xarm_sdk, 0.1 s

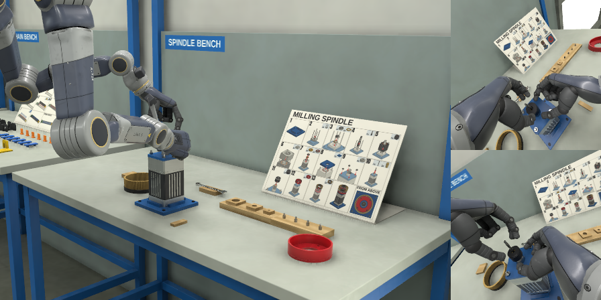R 503 -22 1038, 29 81 -50, 94 -34 0, 21, tips 15 22 124, 15 72 125, 6 43 74, -10 40 66, -21 39 60. L 510 1 1083, -6 -16 -98, -92 39 0, 38, tips 15 -20 124, 23 -73 126, 7 -74 125, -10 -40 66, -21 -39 59. Base. Camera -478 -1222 1382, 70 68 -22, 70 -71 1
right.set_servo_cartesian([503.2, -22.2, 1037.5, -179.9, -59.9, 70.1])
right.set_gripper_position(184)
right.move_thumb(14.9, 21.8, 123.9)
right.move_index(15.0, 72.0, 125.3)
right.move_middle(6.1, 43.1, 73.7)
right.move_ring(-9.8, 39.9, 66.0)
right.move_little(-21.0, 38.8, 59.8)
left.set_servo_cartesian([510.5, 0.6, 1082.6, -179.8, -10.0, -112.7])
left.set_gripper_position(341)
left.move_thumb(14.7, -20.1, 124.0)
left.move_index(23.4, -73.4, 125.6)
left.move_middle(6.8, -73.7, 125.2)
left.move_ring(-9.8, -40.3, 65.8)
left.move_little(-21.4, -39.3, 59.4)
base.move(0.0, 0.0, 0.0)

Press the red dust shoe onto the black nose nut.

right.set_servo_cartesian([494.7, -50.5, 1051.9, -181.1, -58.9, 72.3])
right.set_gripper_position(183)
right.move_thumb(14.8, 21.9, 123.9)
right.move_index(14.8, 70.8, 125.2)
right.move_middle(6.0, 43.3, 74.0)
right.move_ring(-9.9, 39.9, 65.8)
right.move_little(-20.7, 38.6, 59.9)
left.set_servo_cartesian([510.3, 0.0, 1113.3, -179.8, -10.0, -112.7])
left.set_gripper_position(338)
left.move_thumb(14.4, -19.7, 124.1)
left.move_index(23.4, -73.4, 125.7)
left.move_middle(6.8, -73.5, 125.1)
left.move_ring(-9.9, -40.1, 65.3)
left.move_little(-21.3, -39.3, 59.4)
